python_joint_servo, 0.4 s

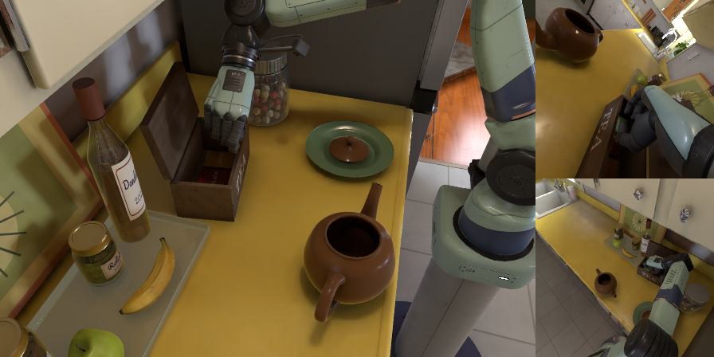R joints 113 32 38 78 27 72 -99, 171 -529 1024, 15 -8 -99, 98 14 14, 8, tips 17 30 107, 18 62 108, 6 44 74, -10 40 66, -22 39 60. Camera 736 -294 1527, -69 -21 -69, -29 96 -1
arm.servo_j([1.980, 0.560, 0.655, 1.357, 0.476, 1.252, -1.720])
arm.gripper.move(0.008)
arm.move_thumb(0.017, 0.030, 0.107)
arm.move_index(0.018, 0.062, 0.108)
arm.move_middle(0.006, 0.044, 0.074)
arm.move_ring(-0.010, 0.040, 0.066)
arm.move_little(-0.022, 0.039, 0.060)

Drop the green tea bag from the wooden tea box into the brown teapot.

arm.servo_j([1.878, 0.672, 0.645, 1.210, 0.440, 1.251, -1.699])
arm.gripper.move(0.003)
arm.move_thumb(0.018, 0.033, 0.105)
arm.move_index(0.018, 0.058, 0.107)
arm.move_middle(0.006, 0.043, 0.073)
arm.move_little(-0.021, 0.039, 0.059)
